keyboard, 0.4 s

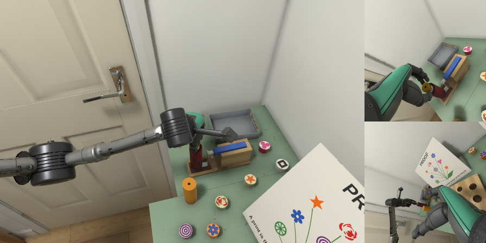R -25 450 -41, -31 -10 94, 91 26 33, 96, tips 15 -12 123, 21 106 124, 4 106 125, -13 107 122, -28 104 102. L -1 540 381, 0 100 1, -21 1 -98, 28, tips 14 -26 124, 24 -69 125, 6 -68 126, -10 -42 56, -22 -42 51. Base. Camera 691, -6 76 65, 100 7 0

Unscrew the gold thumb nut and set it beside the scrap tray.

L> f1 s1 e48 j1 z7 thumb 1 3 0 index 0 -2 0 middle 0 -2 0 ring 0 2 8 little 0 2 6
